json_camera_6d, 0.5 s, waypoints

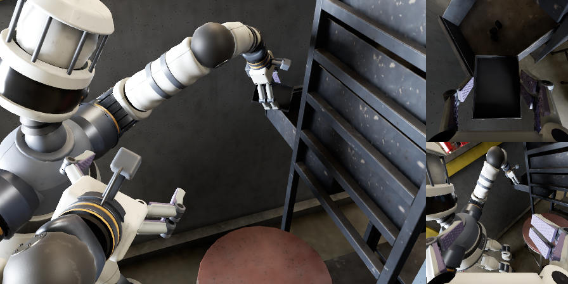R -112 52 529, 8 -24 97, 88 47 5, 120. L 192 -154 1189, 41 50 76, -26 86 -43, 89. Camera 1499, -1 -79 -61
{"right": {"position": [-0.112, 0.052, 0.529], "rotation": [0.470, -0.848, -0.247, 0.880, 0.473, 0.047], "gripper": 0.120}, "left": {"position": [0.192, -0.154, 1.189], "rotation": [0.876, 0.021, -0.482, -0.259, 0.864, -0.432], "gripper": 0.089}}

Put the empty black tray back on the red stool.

{"right": {"position": [-0.112, 0.052, 0.528], "rotation": [0.470, -0.847, -0.248, 0.879, 0.474, 0.047], "gripper": 0.120}, "left": {"position": [0.136, 0.016, 1.101], "rotation": [0.884, -0.140, -0.446, -0.259, 0.648, -0.716], "gripper": 0.079}}
